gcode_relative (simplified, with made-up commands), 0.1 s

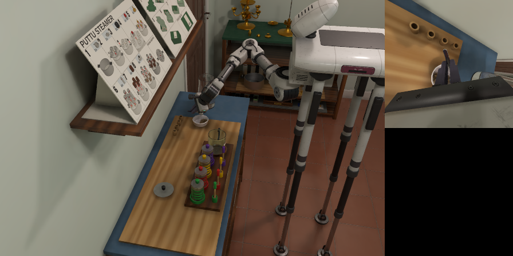R 748 -40 911, 55 -25 -80, 42 -75 52, 7. Base. Camera 353 1681 2113, 18 -78 -60, -98 -21 -2

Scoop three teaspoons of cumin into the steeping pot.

G91 G1 X2.4 Y3.0 Z-5.2 A0.0 B0.0 C0.0 S0.0
